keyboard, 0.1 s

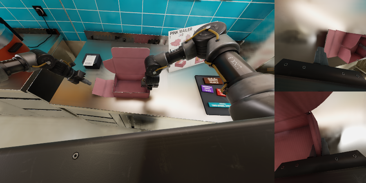R 82 633 411, 1 94 34, 100 0 -4, 10. L -345 596 415, 47 88 8, 88 -47 -6, 0. Base. Camera 654, 0 86 50, 100 0 0

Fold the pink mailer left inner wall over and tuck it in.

R> x1 L> d3 f13 s2 q1
